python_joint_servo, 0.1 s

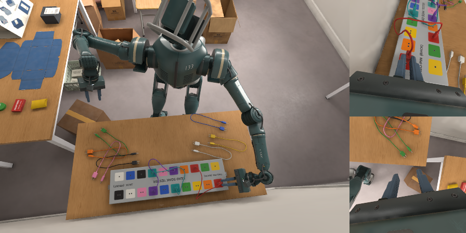R joints 78 100 -49 135 -86 97 0, 317 -400 262, 36 -13 -92, 51 -80 31, 42. L joints 66 43 -58 36 -58 84 -92, 606 338 88, 21 -78 -59, -97 -25 0, 11. Torso joints 304. Base. Camera 697 48 1045, -41 -2 -91, -15 99 4
right.servo_j([1.364, 1.749, -0.852, 2.355, -1.503, 1.687, 0.006])
right.gripper.move(0.042)
left.servo_j([1.161, 0.749, -1.014, 0.630, -1.012, 1.462, -1.603])
left.gripper.move(0.011)
torso.move(0.304)
base.move(0.000, 0.000, 0.000)

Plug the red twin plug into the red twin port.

right.servo_j([1.363, 1.748, -0.852, 2.354, -1.504, 1.687, 0.006])
left.servo_j([1.153, 0.736, -1.013, 0.606, -1.012, 1.460, -1.623])
left.gripper.move(0.000)
